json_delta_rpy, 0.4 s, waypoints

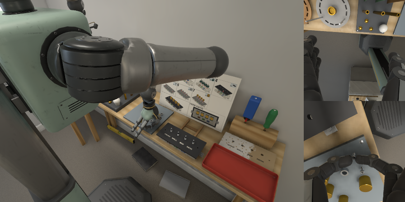R 367 -81 11, 0 0 -100, -94 34 0, 4, tips 0 -13 129, 23 103 129, 0 9 131, -23 102 130. L 389 388 349, 0 0 -100, 0 -100 0, 126, tips 0 76 145, 23 -74 147, 0 -74 147, -23 -74 147. Base. Camera -64 -496 654, 58 54 -61, 64 -77 -6

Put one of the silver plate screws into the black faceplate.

{"right": {"position": {"x": -0.8, "y": 0.2, "z": 1.5}, "grip": 0.00, "thumb": {"thumb_x": 0.0, "thumb_y": 3.1, "thumb_z": -1.8}, "index": {"index_x": 0.0, "index_y": -9.0, "index_z": 7.7}, "middle": {"middle_x": 0.0, "middle_y": -4.2, "middle_z": -3.1}, "ring": {"ring_x": 0.0, "ring_y": -8.6, "ring_z": 7.4}}, "left": {"position": {"x": 0.3, "y": -0.3, "z": 0.0}, "rotation": {"roll": 0.1, "pitch": 0.1, "yaw": 0.0}}, "base": {"forward": 0.0, "left": -0.1, "turn_left": 0.0}}
